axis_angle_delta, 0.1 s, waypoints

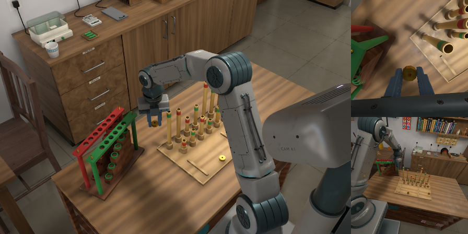R 582 -104 212, 0 0 -100, -62 -78 0, 26. Base. Camera -96 516 1119, 49 -53 -69, -74 -68 0

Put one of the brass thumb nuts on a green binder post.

position: 7.2 2.4 6.3; rotation: 0.01 0.00 1.00 26.7; gripper: 0.0
base: 0.0 0.0 0.0
